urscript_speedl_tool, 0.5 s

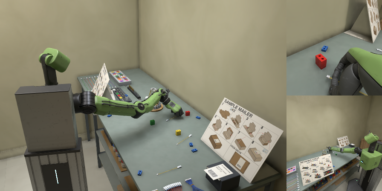R 256 906 1672, 34 90 26, 68 -5 -73, 0, tips 18 39 106, 19 52 108, 6 44 71, -10 40 63. Base. Camera 913, 0 41 91, 100 1 0

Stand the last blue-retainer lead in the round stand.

speedl(in_tool([0.051, 0.005, -0.110, -0.01, 0.03, 0.04]), a=5)
rq_move(255)
set_thumb([0.000, 0.000, 0.000])
set_index([0.000, 0.000, 0.000])
set_middle([0.000, 0.000, 0.000])
set_ring([0.000, 0.000, 0.000])
set_base([0.000, 0.000, 0.000])
